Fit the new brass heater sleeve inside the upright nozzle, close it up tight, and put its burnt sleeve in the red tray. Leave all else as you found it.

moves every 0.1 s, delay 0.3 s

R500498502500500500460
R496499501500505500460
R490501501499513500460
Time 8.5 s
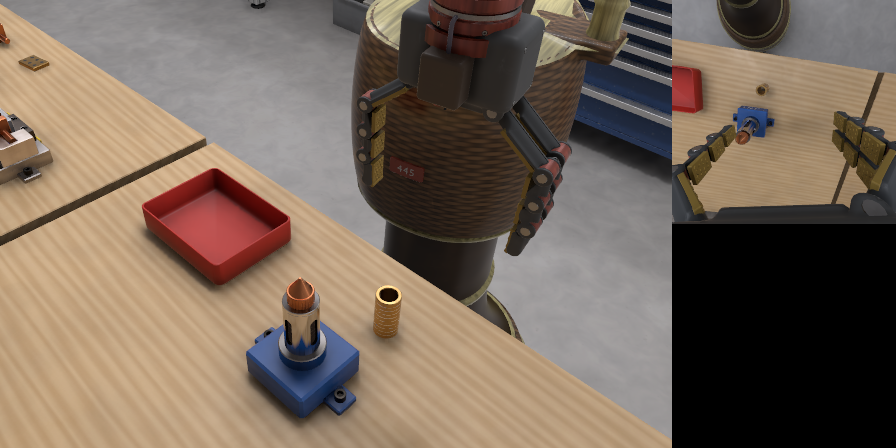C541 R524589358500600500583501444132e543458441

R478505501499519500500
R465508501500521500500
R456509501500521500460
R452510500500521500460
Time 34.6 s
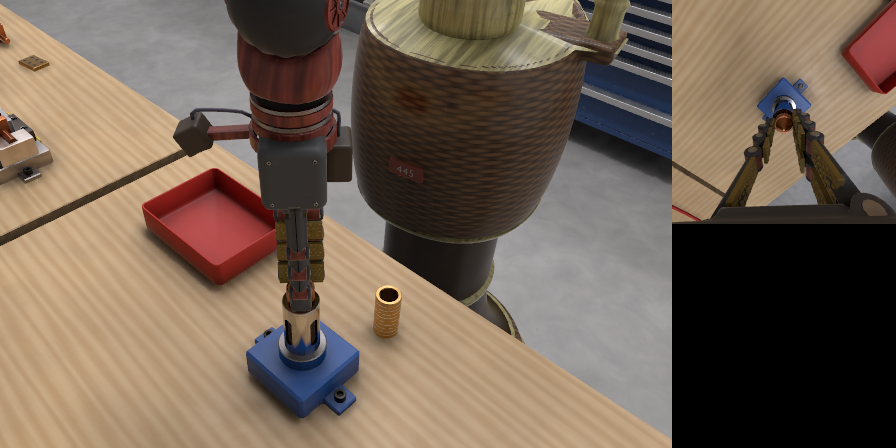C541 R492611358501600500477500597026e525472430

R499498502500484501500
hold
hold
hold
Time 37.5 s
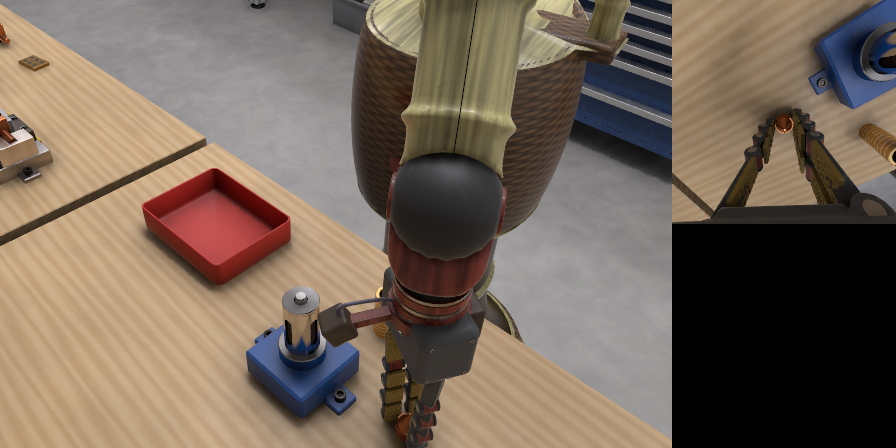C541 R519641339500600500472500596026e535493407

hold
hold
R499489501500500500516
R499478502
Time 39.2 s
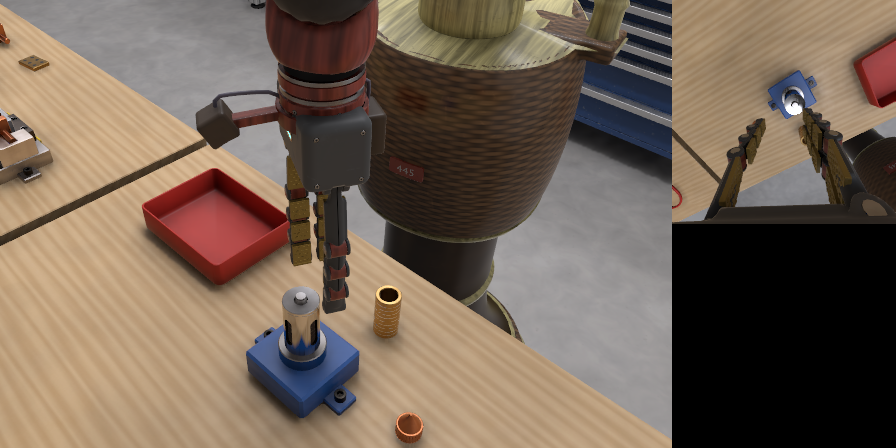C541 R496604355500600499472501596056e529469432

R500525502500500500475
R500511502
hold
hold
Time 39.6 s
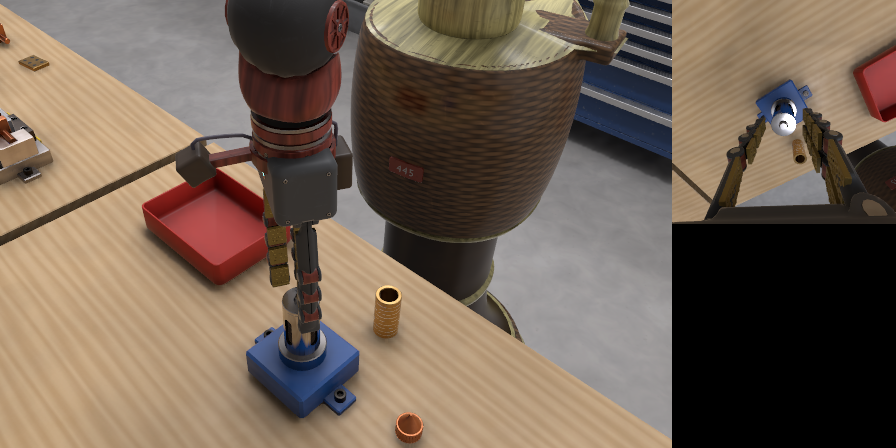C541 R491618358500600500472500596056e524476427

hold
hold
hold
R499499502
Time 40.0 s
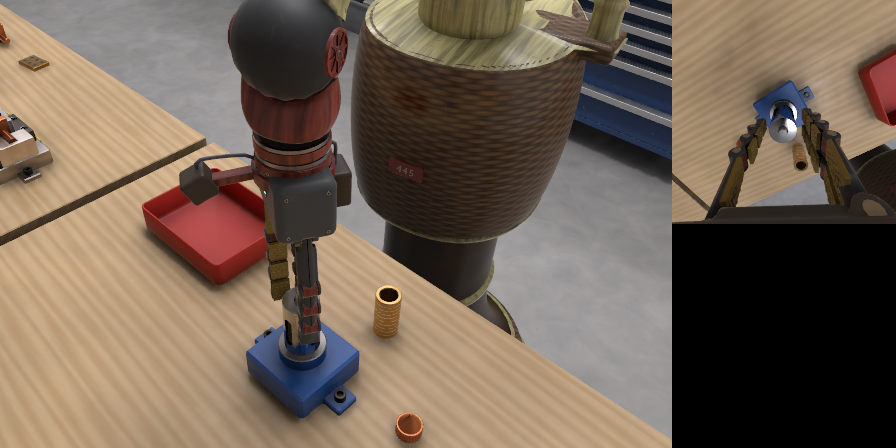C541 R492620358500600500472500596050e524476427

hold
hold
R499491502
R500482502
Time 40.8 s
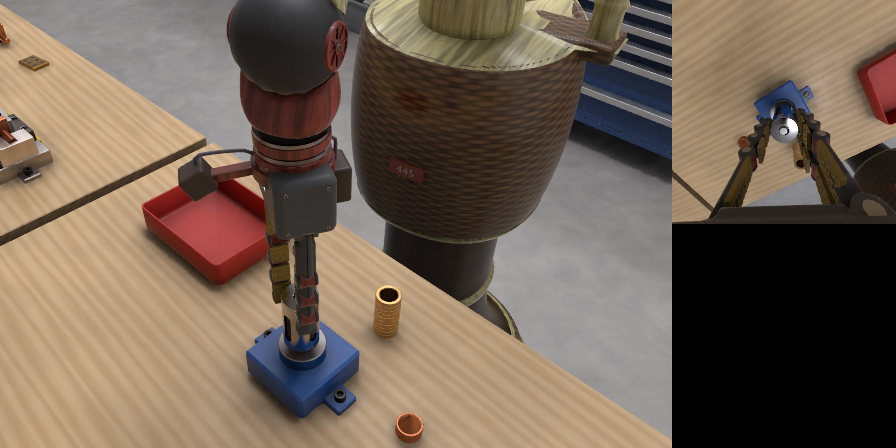C541 R492616358500600500472500596036e525473429

R495465501
R489471499
R478485498
R467502498
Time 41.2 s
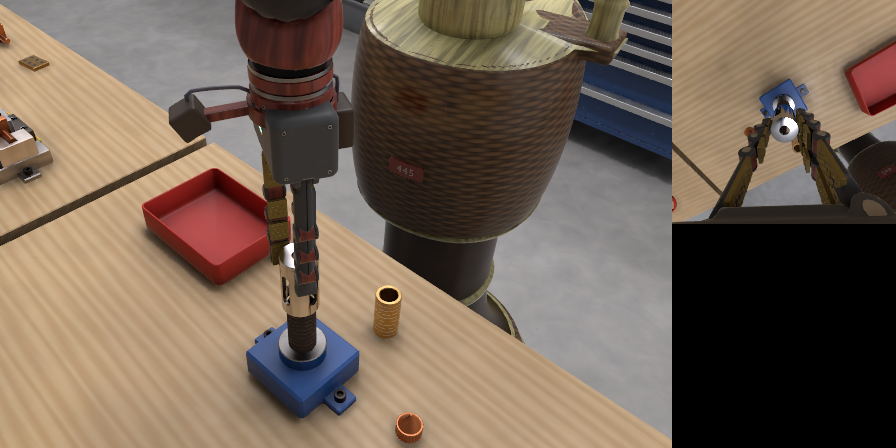C541 R492603358500600500472500596036e527468434

R459518497
R458528497
R460535497
R463538498
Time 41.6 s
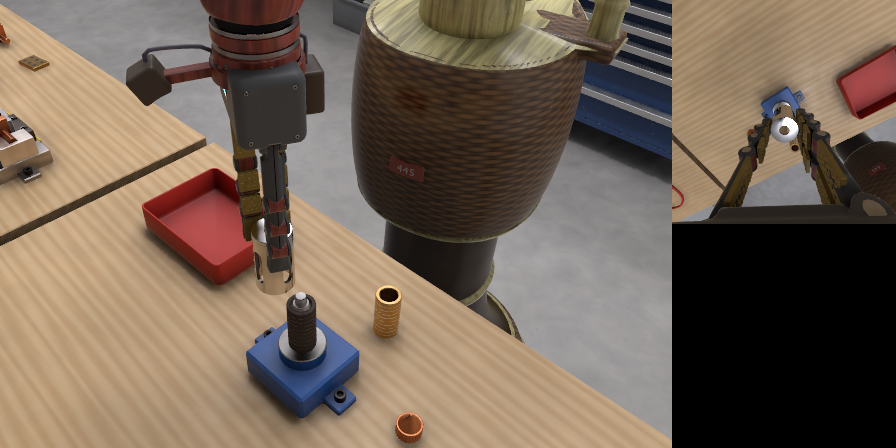C541 R481598357501600500472500596036e521470433

R467541498
R472543499
R479542499
R487538500
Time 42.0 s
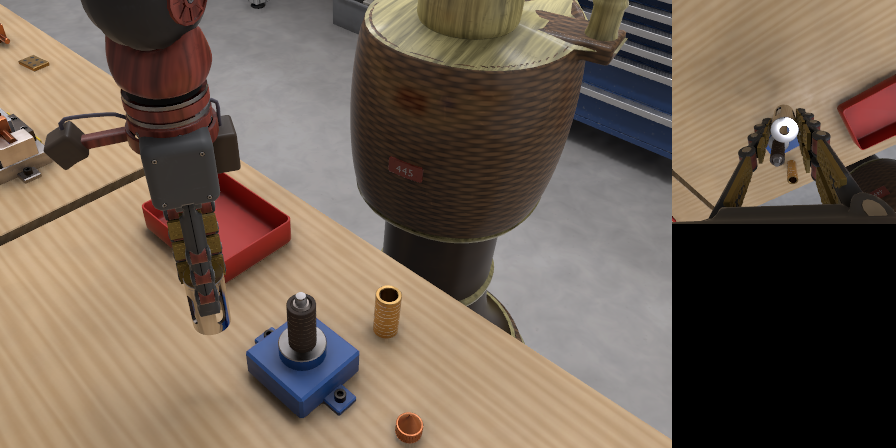C541 R467611356501600501472500596036e513479427

R495526500
R499514501
R501504501
R501500502
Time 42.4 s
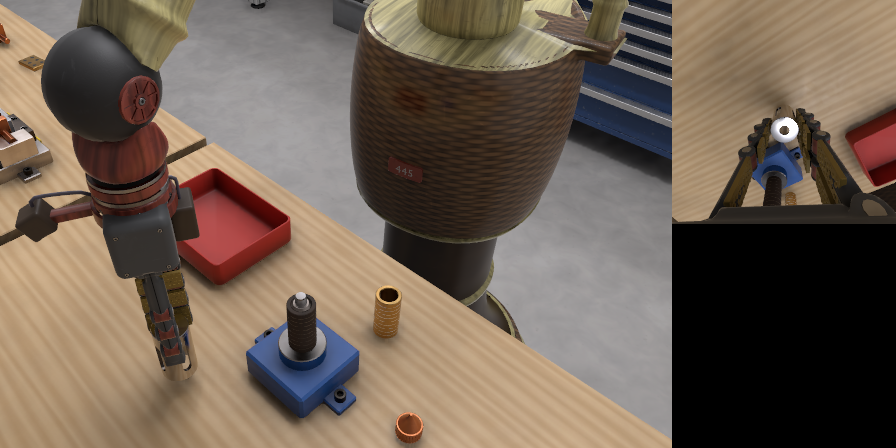C541 R458628355501600500472500596036e504491421

hold
hold
R500499501500500500514
hold
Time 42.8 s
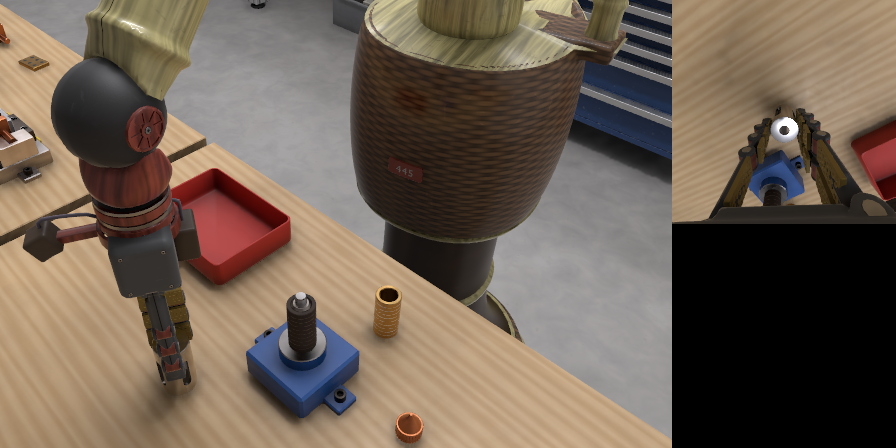C541 R458633355500600500472500596036e504493420

hold
hold
hold
hold
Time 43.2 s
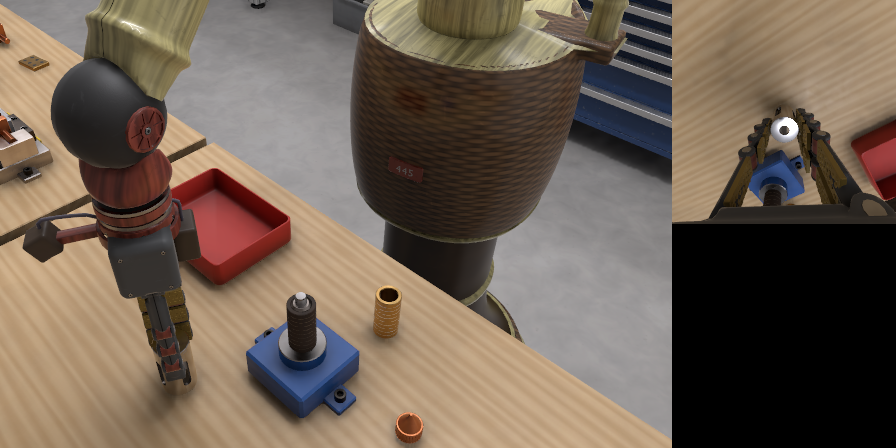C541 R458633355500600500472500596036e504493420

hold
hold
hold
R500490501
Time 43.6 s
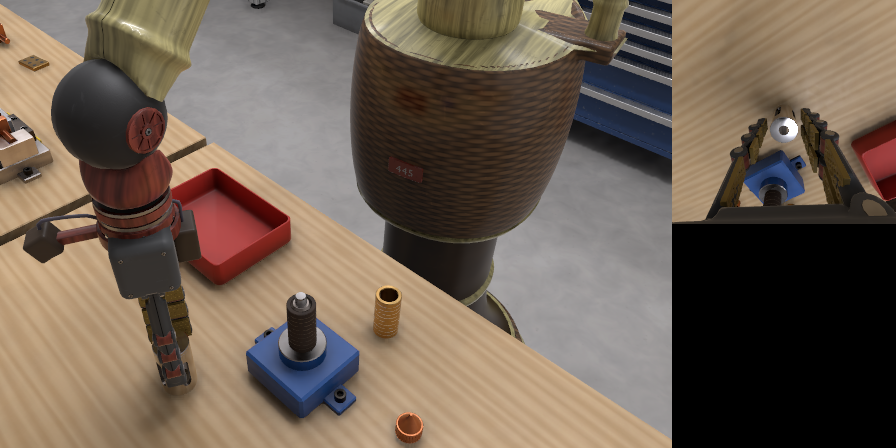C541 R458633355500600500472500596050e504493420

R500481501
R502471502500500500497
R507468503500500500500
R519464503
R532464504
R543468506
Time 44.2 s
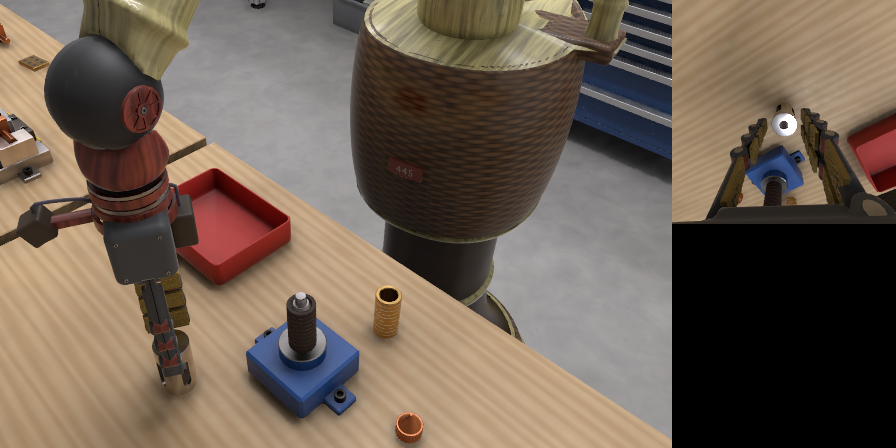C541 R458627355500600500472500596050e505490421

R547473506
R549481507
R548487506
R539497505
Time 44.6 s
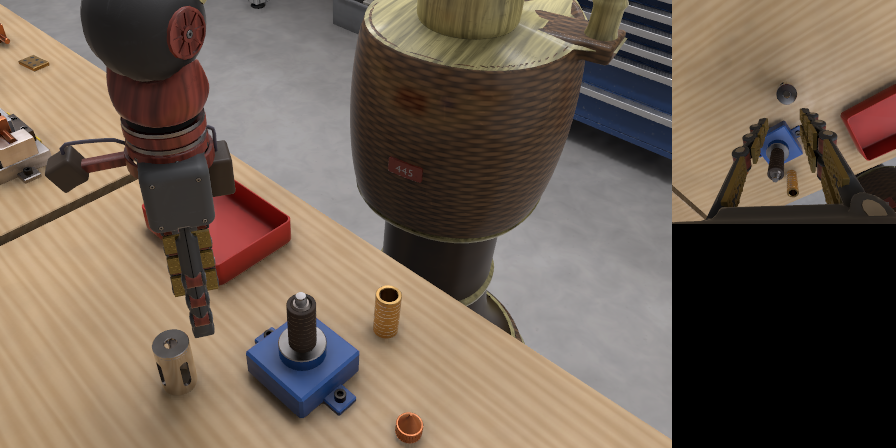C541 R472612356500600500472500596047e517476428

R528507504
R514521503
R504528502
R500527501
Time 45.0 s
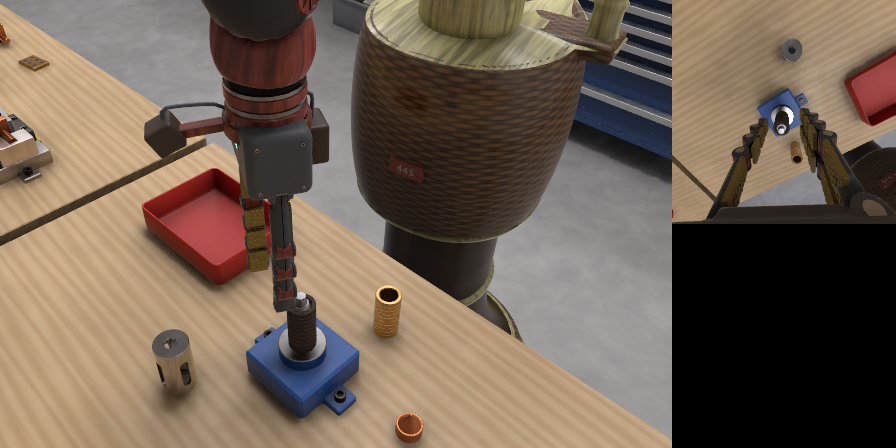C541 R488608358499600500472500596047e524472431

R499519501499500500475
R500509502
R501502502
R500498501
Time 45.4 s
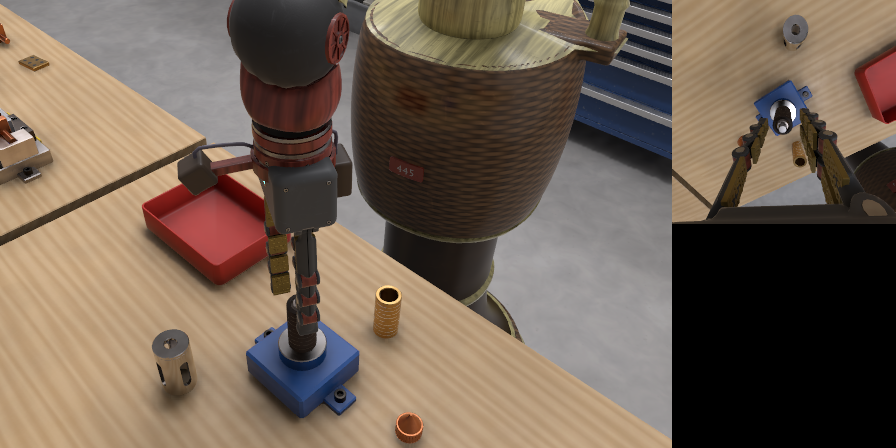C541 R491619358500600500472500596047e524477426

hold
hold
hold
hold
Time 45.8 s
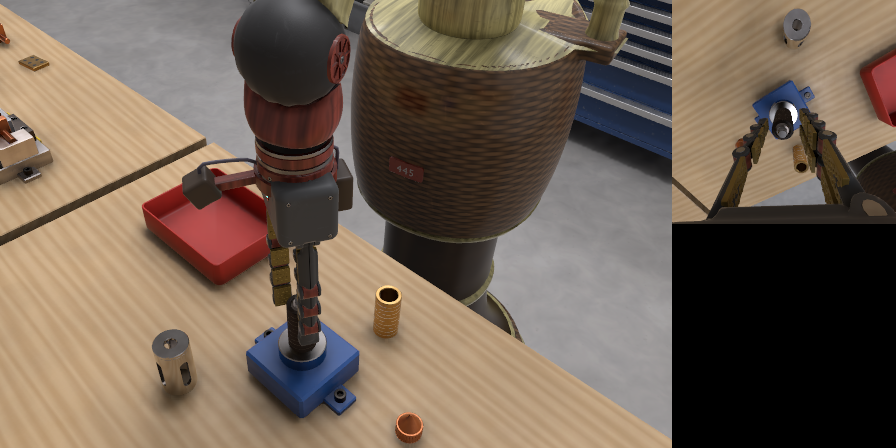C541 R492621358500600499472500596044e524477426

hold
R500498503500500500493
R500498503500500500504
hold
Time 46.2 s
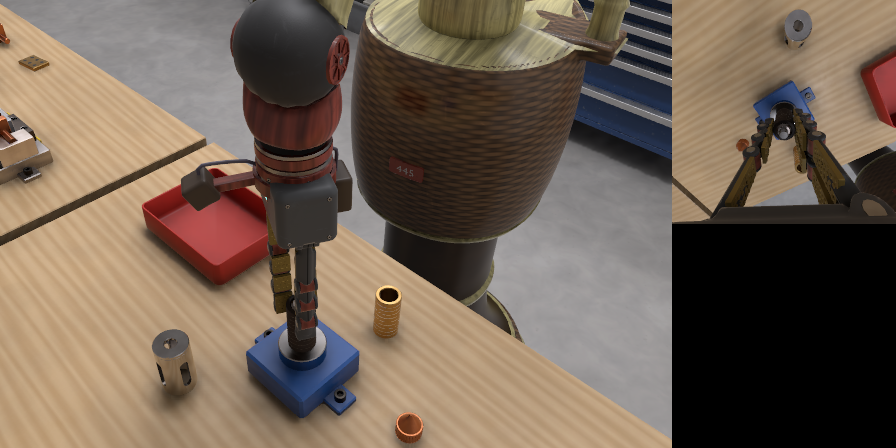C541 R492621358500600499472501596029e523477426

hold
R500491503
R500482503
R500472503
R500468503
R500466503
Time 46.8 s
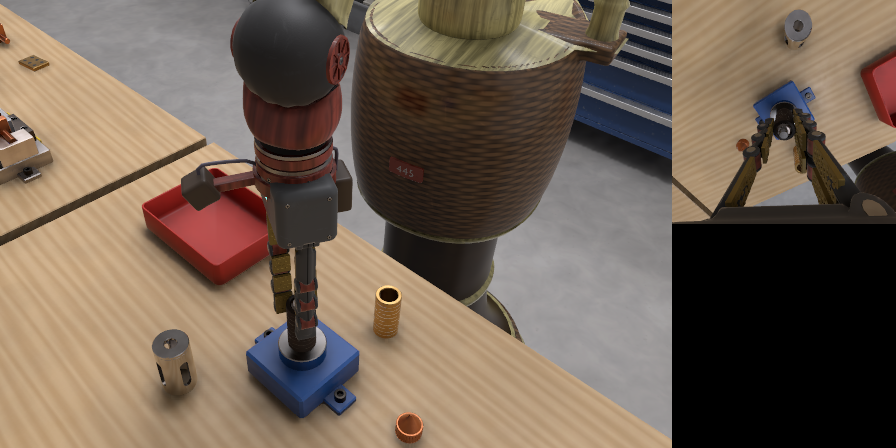C541 R492621358500600499472501596028e524477427

R500467503
R498469505
R496474510
R488481521
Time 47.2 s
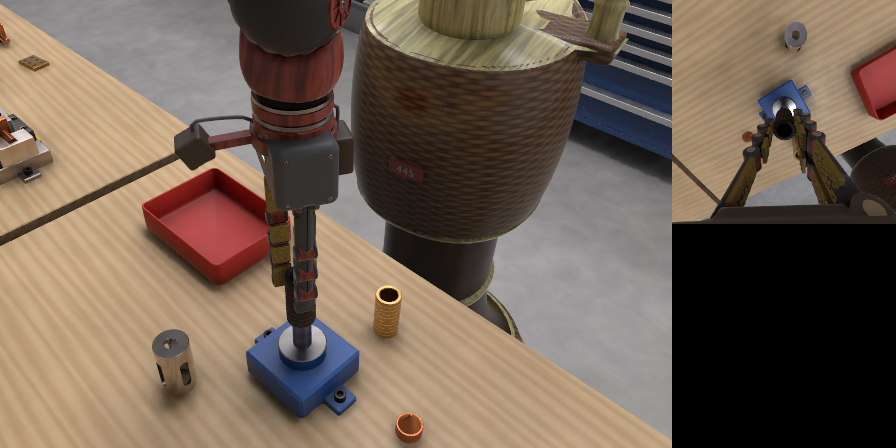C541 R492608358500600499472501596028e527470433

R480490534
R474499544
R472505547
R473509548
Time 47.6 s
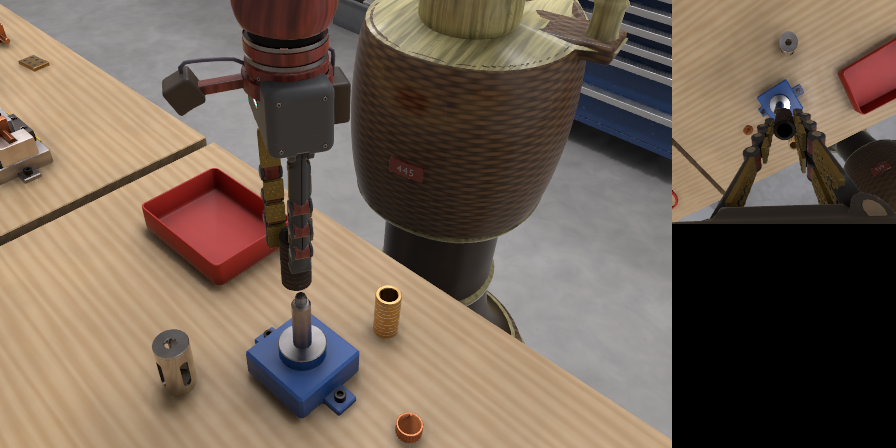C541 R489599363500600499472501596028e527465440

R473511547
R474513547
R473514547
R474516547
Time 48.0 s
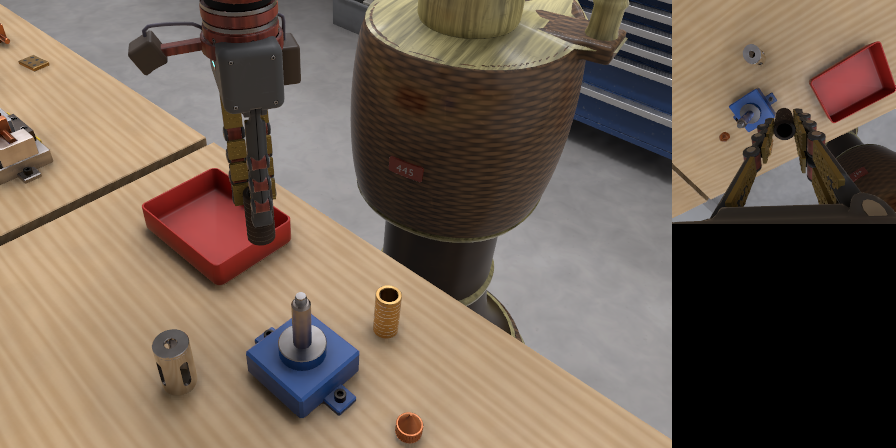C541 R478602382500600499472501596028e523463448

R474517546
R475520544
R477521540
R483519530
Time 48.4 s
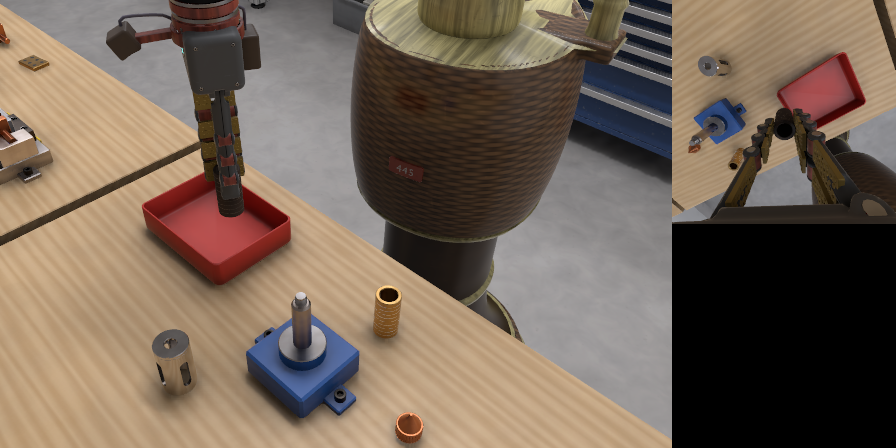C541 R469608398501600499472501596028e519463453

R490514518501500501500
R496507508
R500502502
hold
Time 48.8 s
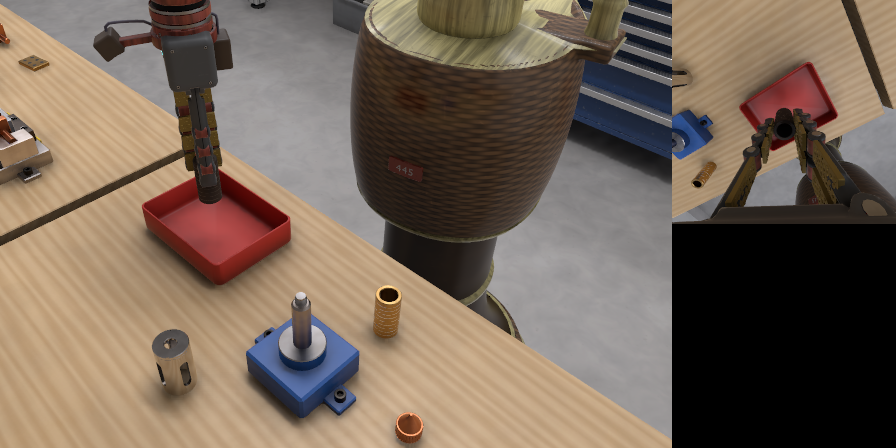C541 R460617414501600499472501596028e512466457

hold
hold
hold
hold
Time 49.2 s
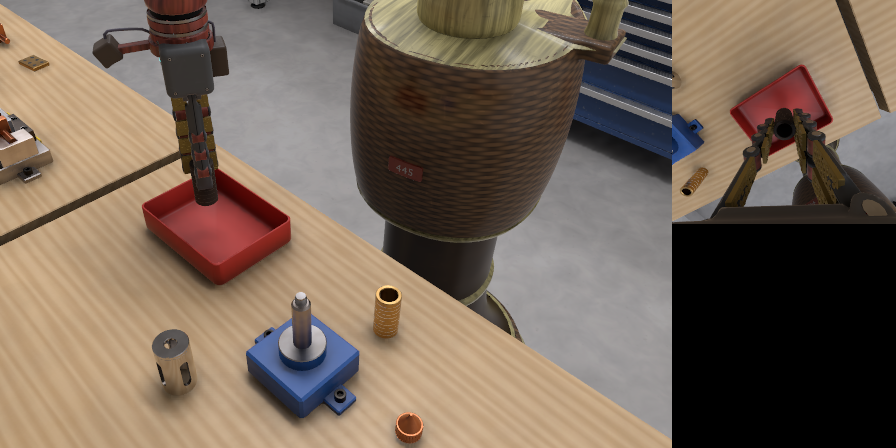C541 R459619416500600500472500596028e510467456

R501498500
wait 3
R501507501
R501517500
R501527501
R500529500
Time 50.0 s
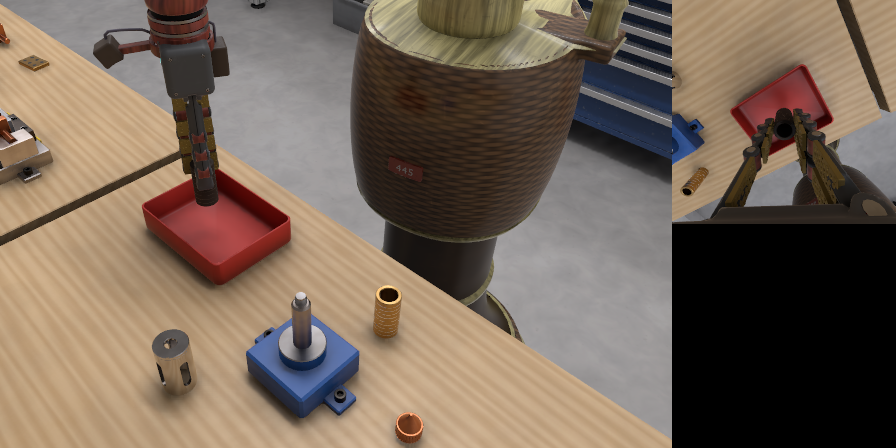C541 R459620416500600500472500596028e510468456

R501524501
R501515501500500500514
R501505501
hold
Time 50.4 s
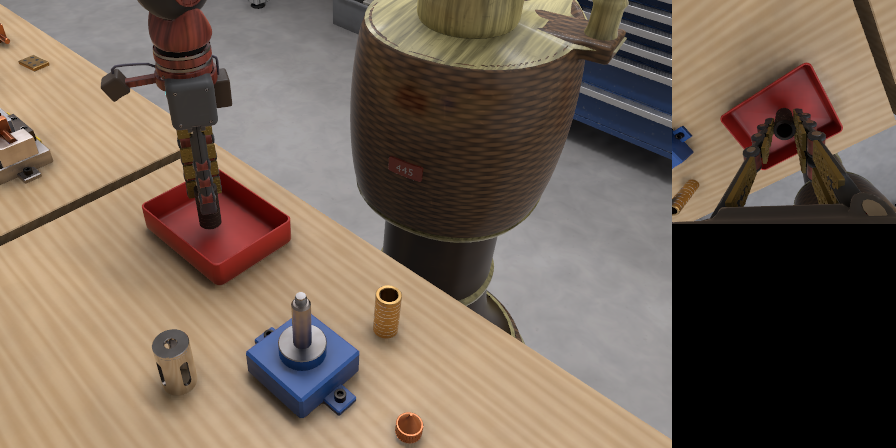C541 R459631416501600500472500596028e505473452

hold
hold
R500498500
hold
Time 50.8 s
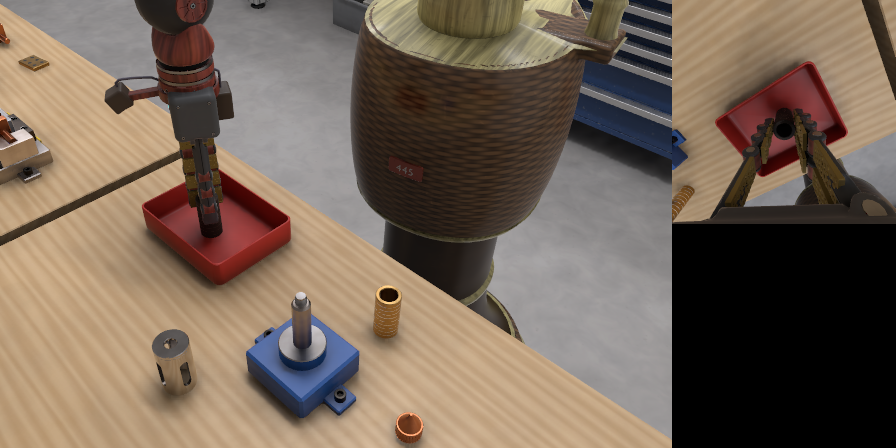C541 R459634416500600500472500596034e503475451

hold
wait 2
R501490501500500501506
R501481501
R503473499499500500500
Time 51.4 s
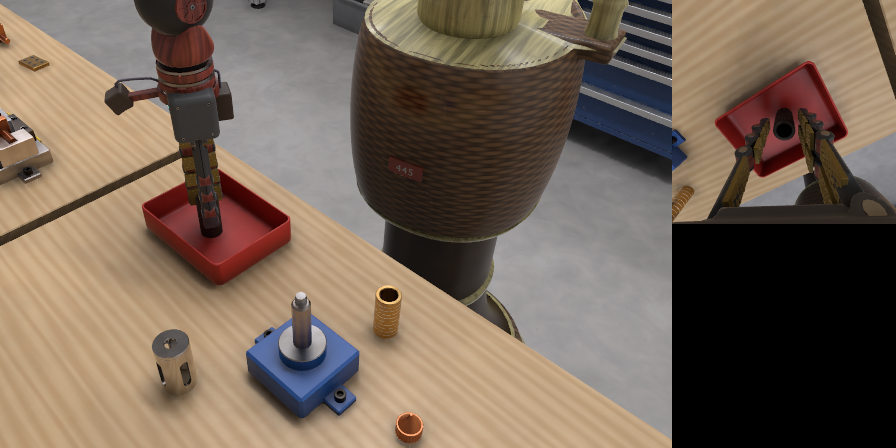C541 R459633415500600500472500596042e503475451

R507471496
R519474487
R532479478
R542485470
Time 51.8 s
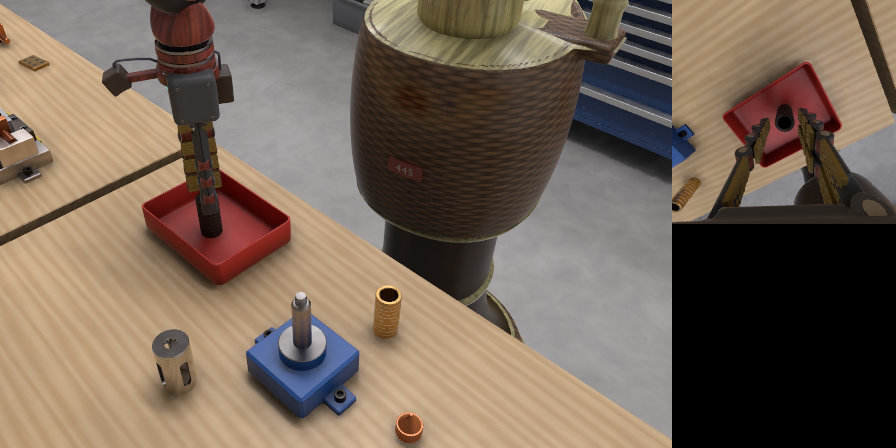C541 R459626415500600499472501596043e506472453

R545489467
R547493467
R547496467
R547498467
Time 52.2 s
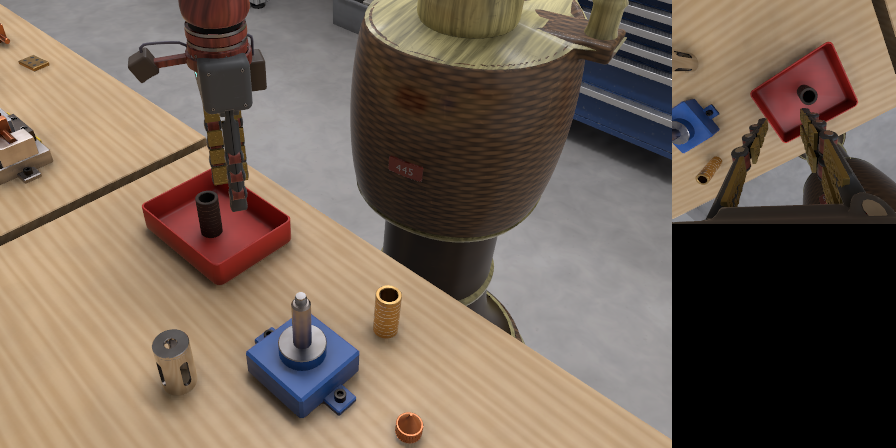C541 R474618404500600500472500596048e518466452

R546500467
R546502467
R546504468
R545506468
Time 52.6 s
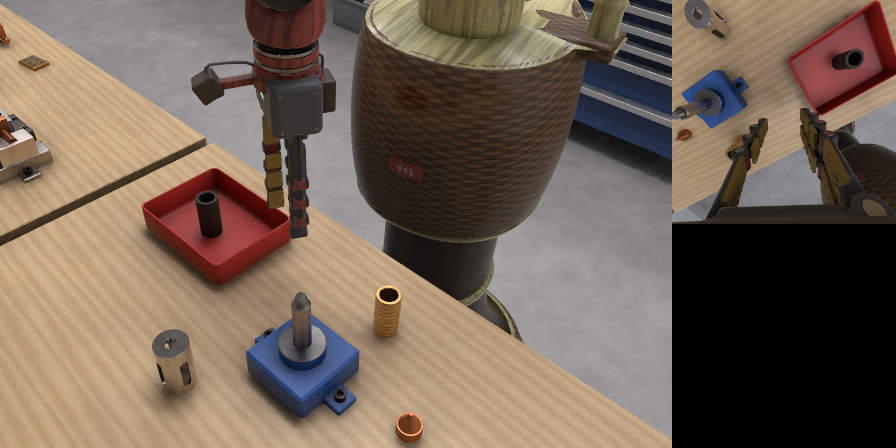C541 R493618390499600500472500596048e527465446

R542508470
R532511478
R520510487
R508507496
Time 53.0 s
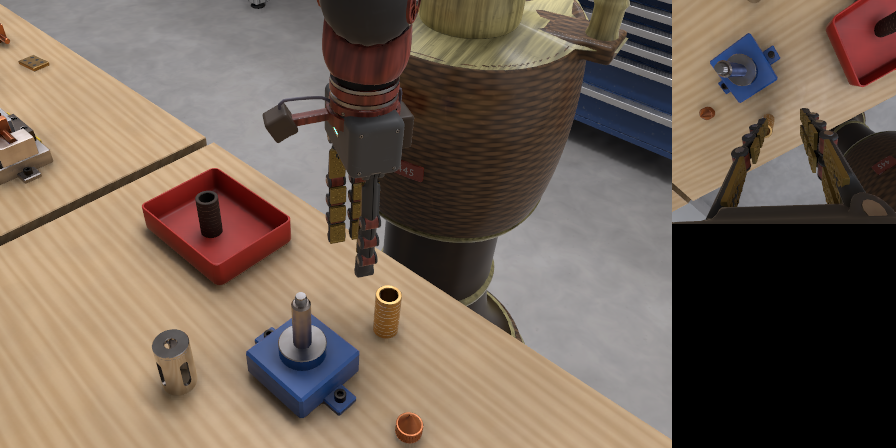C541 R511620377499600500472499596048e534468438

R502501499
hold
hold
hold
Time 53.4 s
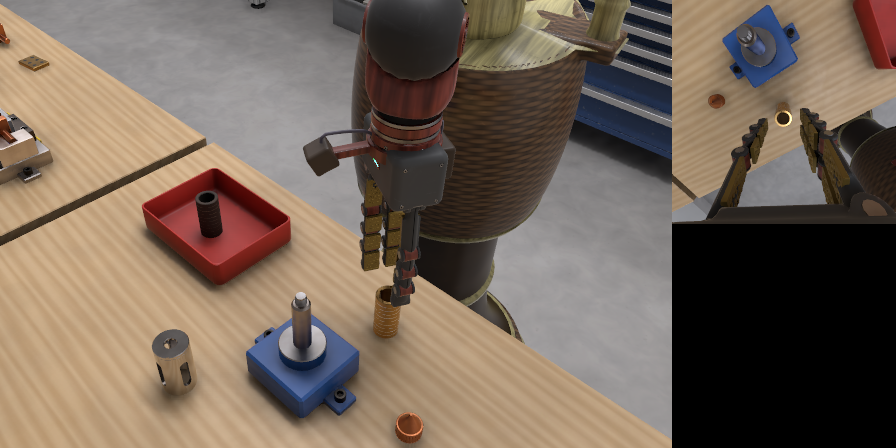C541 R516624373500600500472500596048e536470434

R500505500
R500511500
R500518501
R500520502
R500519502500500500500
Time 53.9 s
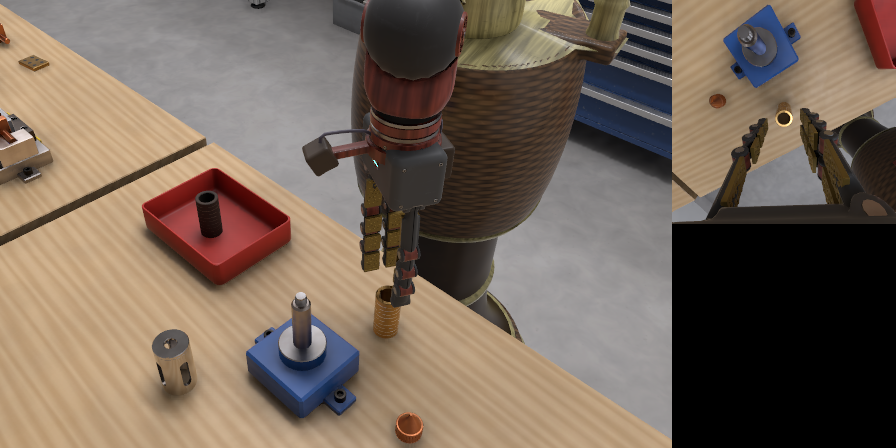C541 R516625373500600500472500596048e535472432

R500514502500500500474
R500507501
hold
hold
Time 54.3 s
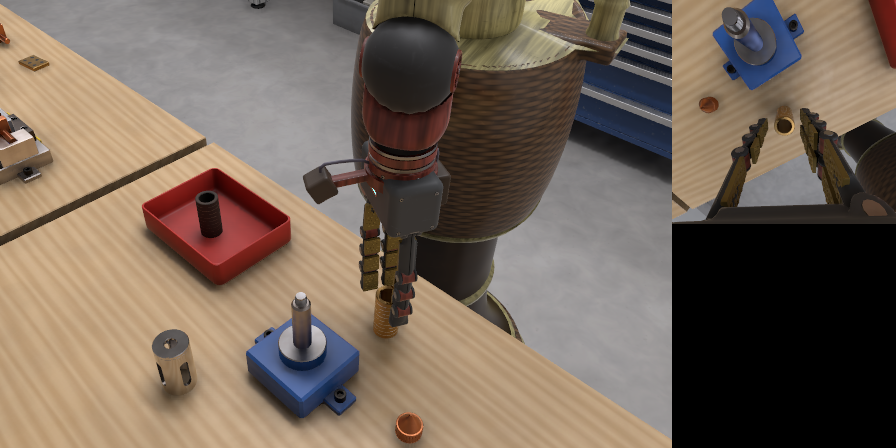C541 R516633373500600500472500596048e534476428

hold
hold
hold
hold
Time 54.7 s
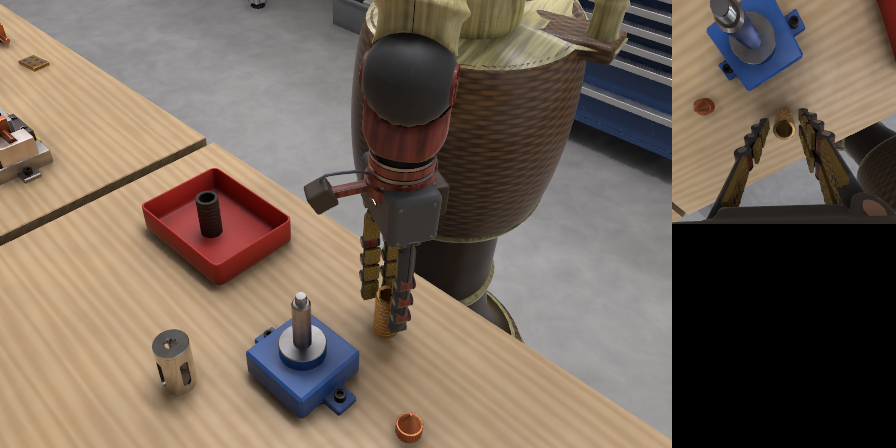C541 R516634373500600500472500596037e534477428

hold
R499498501500500500493
R499498501500500500504
hold
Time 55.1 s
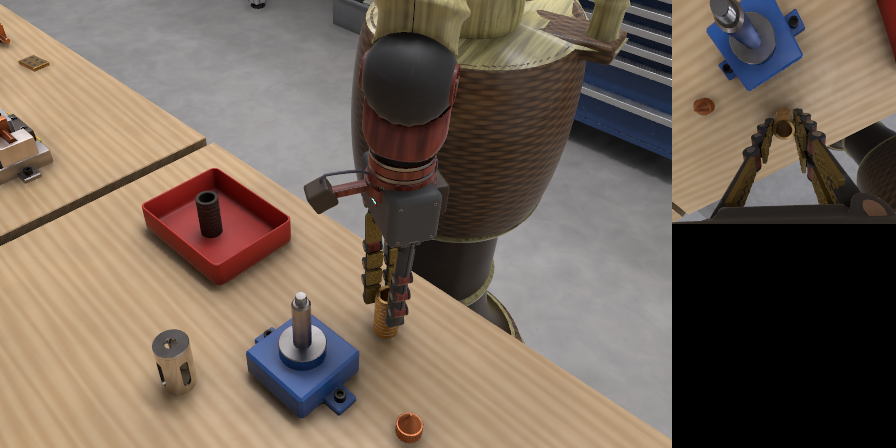C541 R516634373500600500472500596029e534477428

hold
hold
hold
R500498502
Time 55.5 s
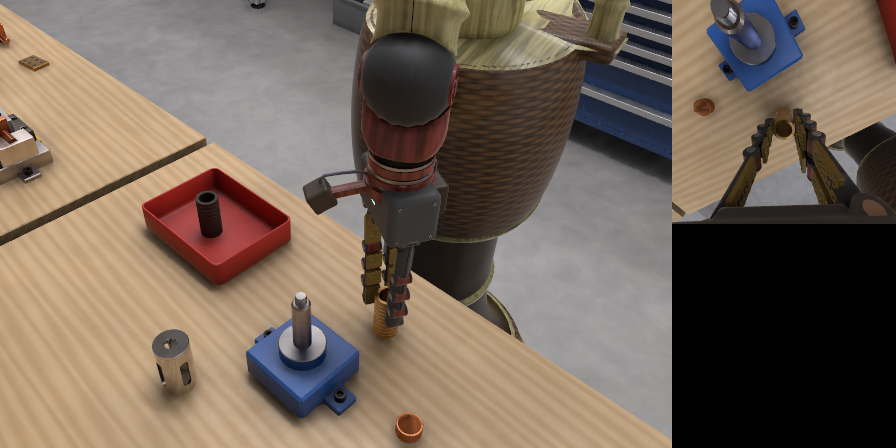C541 R516634373500600500472500596028e533477428

hold
hold
R499490502
R499481501
R496466498
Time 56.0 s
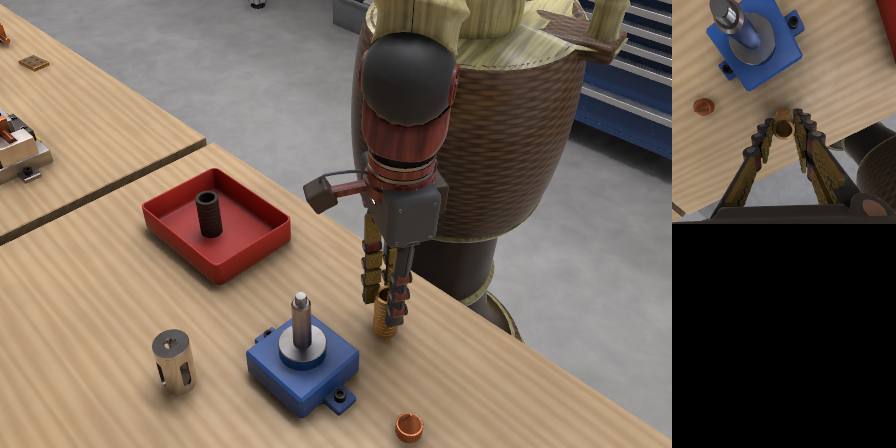C541 R516634373500600500472500596028e533477428

R492456496
R485451493
R480452489
R475454486
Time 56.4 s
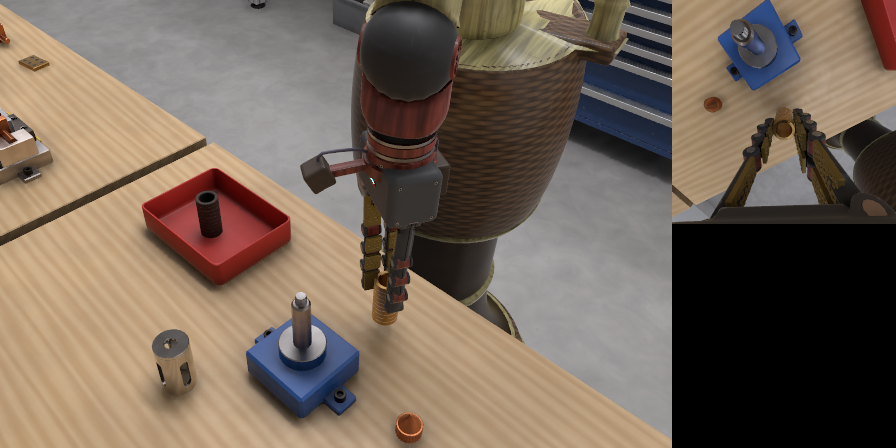C541 R514623372500600500472500596028e535470434

R472457483
R469461482
R467467481
R470480483
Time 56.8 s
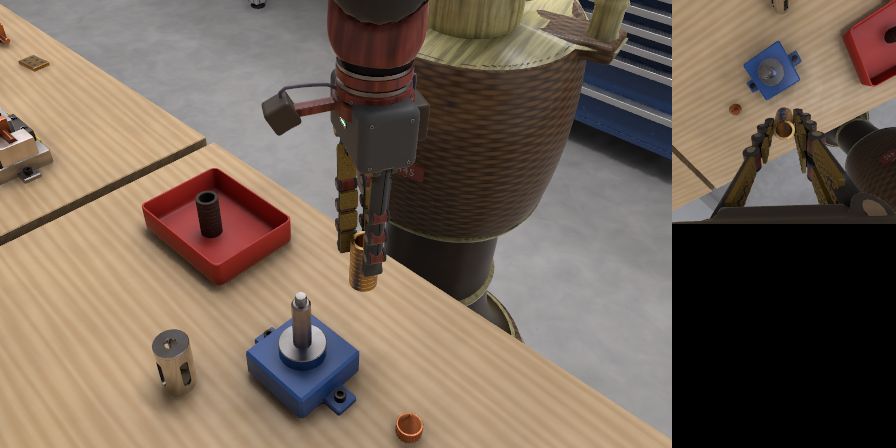C541 R505606366500600500472500596028e534465439

R477495487
R486507493
R493510497
R498507501
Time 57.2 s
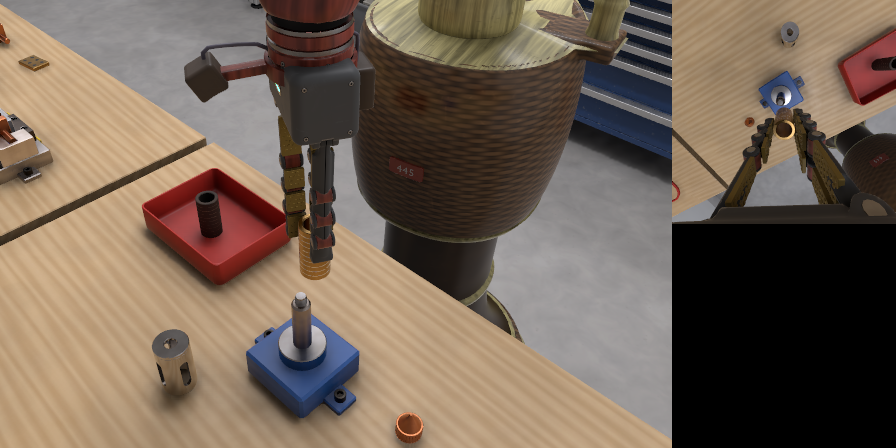C541 R493598359501600500472500596028e529466437

hold
R500498501
hold
hold
